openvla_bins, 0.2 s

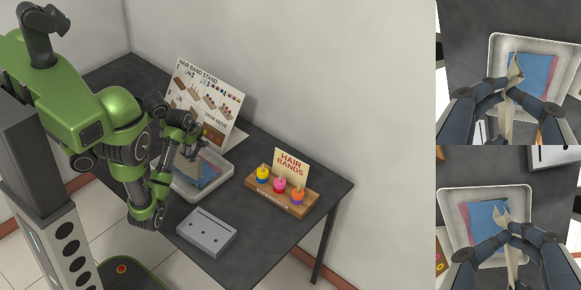R -99 46 1782, -4 76 65, -68 46 -58, 0, tips 0 -5 142, 12 7 145, -12 6 144. L -189 -11 1842, -4 76 65, 68 -46 58, 0, tips 0 4 142, 12 -8 145, -12 -8 145. Base. Camera 2214, 0 -73 -69

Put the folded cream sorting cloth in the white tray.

133 135 136 126 126 130 0 128 128 128 128 128 128 128 128 128 133 135 135 127 127 129 0 128 128 128 128 128 128 128 128 128 128 128 128
